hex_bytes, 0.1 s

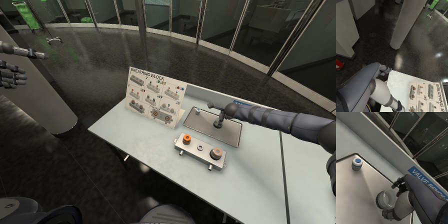R 331 605 493, 0 100 0, 42 0 91, 43, tips 15 7 124, 15 86 126, 6 43 74, -10 40 66, -21 39 59. L -364 152 311, 35 65 67, 90 -43 -6, 96, tips 15 12 123, 21 -106 124, 4 -106 125, -13 -107 122, -28 -104 102. Base. Camera 660, 0 73 68, 100 0 0

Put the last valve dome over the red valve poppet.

7FF80180A8008008008DA800800800800800800800800800800800800800800800800800800800800800000800800800800800800800800800800800800800800800800800800
